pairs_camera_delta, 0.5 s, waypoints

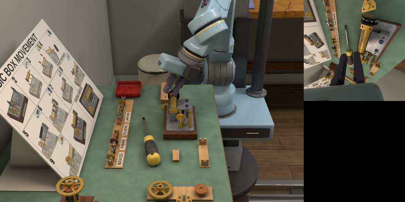R 60 -29 1065, -42 82 39, 86 22 46, 17. Base. Camera 641, -4 -85 -52

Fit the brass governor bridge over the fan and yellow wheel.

position x=-11 y=-15 z=+26 rotation rx=-22.5 ry=+47.1 rz=+9.6 | base forward=+0 left=+0 turn_left=+0.0
